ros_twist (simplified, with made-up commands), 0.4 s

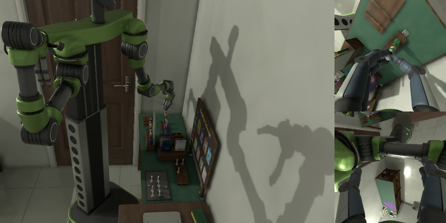R 188 -403 1703, -23 36 -90, 56 -71 -42, 126, tips 0 -75 146, 12 74 147, -12 74 147. L 47 716 889, -5 -24 -97, 20 95 -24, 1, tips 0 9 146, 12 -10 147, -12 -8 147. Base. Camera 1021 -940 2165, -42 71 -56, 83 55 9

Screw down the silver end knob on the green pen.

right_twist: {linear: {x: 0.000, y: 0.000, z: 0.000}, angular: {x: 0.00, y: 0.00, z: 0.00}}
right_gripper: {position: 0.126}
right_thumb: {thumb_x: 0.000, thumb_y: 0.000, thumb_z: 0.000}
right_index: {index_x: 0.000, index_y: 0.000, index_z: 0.000}
right_middle: {middle_x: 0.000, middle_y: 0.000, middle_z: 0.000}
left_twist: {linear: {x: 0.007, y: -0.006, z: 0.000}, angular: {x: 0.00, y: 0.01, z: -1.60}}
left_gripper: {position: 0.000}
left_thumb: {thumb_x: 0.000, thumb_y: 0.000, thumb_z: 0.000}
left_index: {index_x: 0.000, index_y: 0.000, index_z: 0.000}
left_middle: {middle_x: 0.000, middle_y: 0.000, middle_z: 0.000}
cmd_vel: {linear: {x: 0.000, y: 0.000}, angular: {z: 0.000}}
